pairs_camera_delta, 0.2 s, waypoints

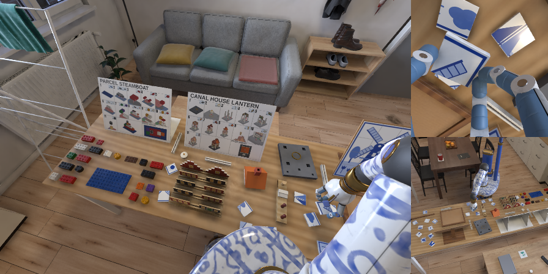R 486 259 683, 0 61 79, -3 -79 61, 33, tips 0 -59 149, 6 4 146, -6 4 146. Base. Head 45 54. Camera 788, 0 -59 -81

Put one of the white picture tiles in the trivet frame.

position x=+66 y=+0 z=+3 rotation rx=+0.5 ry=+4.6 rz=+5.3 grip=-15 thumb thumb_x=+0 thumb_y=+4 thumb_z=+0 index index_x=-5 index_y=-3 index_z=-2 middle middle_x=+4 middle_y=-2 middle_z=-2 | base forward=+0 left=+0 turn_left=+0.0
